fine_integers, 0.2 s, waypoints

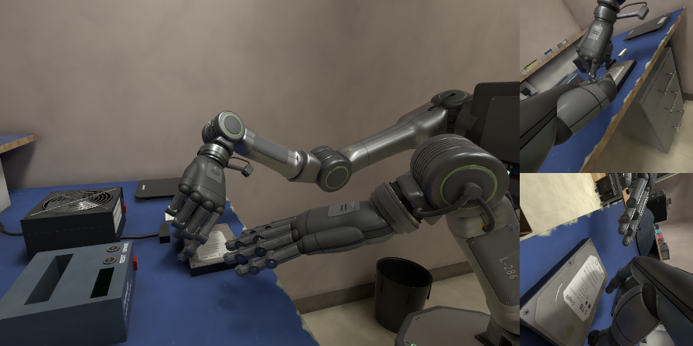R 901 -119 781, 57 3 -82, -5 100 0, 46, tips 18 12 148, 18 99 149, 7 52 89, -12 48 79, -26 47 71. L 722 52 776, 9 -14 -99, -81 57 -16, 53, tips 68 -109 81, 41 -173 112, 7 -187 116, -27 -175 112, -58 -146 99. Camera 920 376 1049, -31 -91 -27, -95 32 2
90082,-11870,78053,-580,25310,173,4609,1792,1176,14822,1828,9928,14906,711,5202,8879,-1175,4773,7863,-2573,4673,7096,72214,5170,77599,-14226,27708,-2660,5327,6823,-10880,8147,4089,-17294,11215,655,-18679,11648,-2733,-17519,11244,-5847,-14649,9876

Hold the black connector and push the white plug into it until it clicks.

88524,-11940,77544,-550,25310,184,4611,1717,1136,14816,1832,9902,14905,759,5201,8869,-1152,4775,7891,-2510,4674,7023,72201,5175,77592,-14225,27707,-2665,5332,6505,-10876,8123,4087,-17395,11131,653,-18693,11634,-2735,-17557,11176,-5865,-14695,9753
